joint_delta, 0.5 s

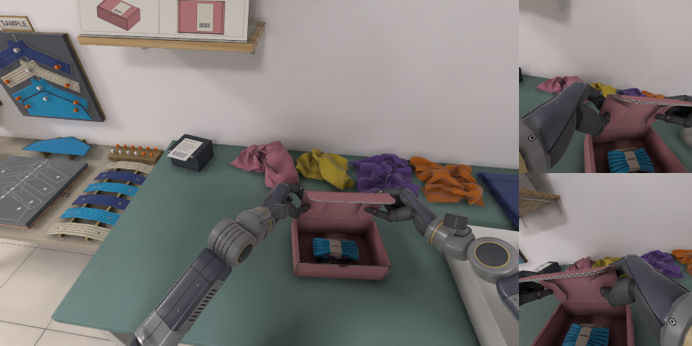R joints 78 53 -90 93 104 -27 2, 556 -196 943, 25 81 -53, 96 -12 26, 1, tips 13 42 122, 24 58 125, 4 59 124, -10 43 57, -22 41 52. L joints 21 17 -49 101 11 -37 60, 544 -47 942, 32 -78 -53, -94 -22 -26, 0, tips 14 -44 119, 22 -57 123, 7 -57 123, -10 -40 58, -21 -40 53. Torso joints 554. Base. Head 8 42. Camera 116 11 1422, 74 10 -67, 14 -99 0

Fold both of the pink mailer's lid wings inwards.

R495499496504498501501499t507531482i496479490m501482490r500500500l501500500 L510535471478535509501500t504475487i498518492m498515492r500499498l500498498 E500500
